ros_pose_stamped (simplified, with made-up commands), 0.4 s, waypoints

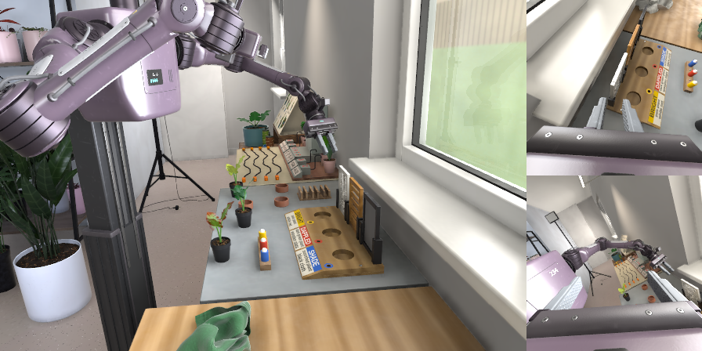R 404 -104 562, -21 97 -7, 91 17 -38, 110. L 550 348 216, 42 -55 -72, -80 -59 -2, 27. Base. Camera 700 -907 522, -29 91 -30, 96 29 -5
right_pose: {position: {x: 0.4037, y: -0.1035, z: 0.5624}, orientation: {x: -0.559, y: -0.472, z: -0.317, w: 0.603}}
right_gripper: {position: 0.1100}
left_pose: {position: {x: 0.5498, y: 0.3480, z: 0.2159}, orientation: {x: 0.826, y: -0.421, z: 0.338, w: 0.162}}
left_gripper: {position: 0.0265}
base: {forward: 0.0000, left: 0.0000, turn_left: 0.000}

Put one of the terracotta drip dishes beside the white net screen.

right_pose: {position: {x: 0.4039, y: -0.1036, z: 0.5623}, orientation: {x: -0.559, y: -0.471, z: -0.317, w: 0.604}}
left_pose: {position: {x: 0.4354, y: 0.4343, z: 0.1504}, orientation: {x: 0.888, y: -0.243, z: 0.379, w: 0.095}}
base: {forward: 0.0000, left: -0.0001, turn_left: 0.000}
